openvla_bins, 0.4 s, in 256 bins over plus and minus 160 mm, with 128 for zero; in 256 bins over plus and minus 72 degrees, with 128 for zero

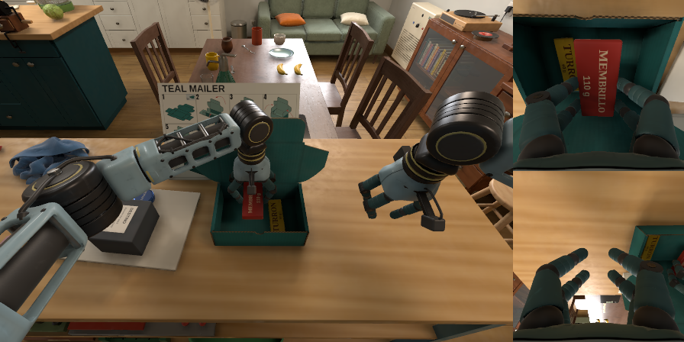R 251 68 469, 0 54 84, -100 0 0, 27, tips 19 -22 131, 19 22 131, -19 22 131, -19 -22 131. L -10 59 611, 0 68 73, -100 0 0, 45, tips 18 29 130, 19 -32 131, -19 -32 131, -19 30 131. Base. Head 0 47. Camera 593, 0 -68 -73

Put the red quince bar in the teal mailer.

128 128 128 128 128 128 63 128 128 128 128 128 128 128 128 128 128 128 128 129 153 153 128 128 128 69 128 128 128 128 128 128 128 128 128 128 128 128 128 128 128 128 128
